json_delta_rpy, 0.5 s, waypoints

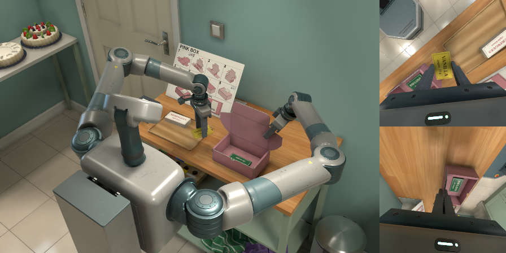R 720 -93 155, 0 47 -88, -100 1 1, 3. L 620 187 116, 2 1 -100, 49 87 2, 54. Base. Camera -467 -660 1301, 59 49 -64, 61 -79 -5

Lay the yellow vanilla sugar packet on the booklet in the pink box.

{"right": {"position": {"x": 0.0, "y": -0.1, "z": -0.1}, "grip": 0.00}, "left": {"position": {"x": 0.9, "y": -78.3, "z": 1.2}, "rotation": {"roll": 0.3, "pitch": -0.3, "yaw": -25.3}, "grip": 0.40}, "base": {"forward": -0.1, "left": -0.1, "turn_left": 0.0}}
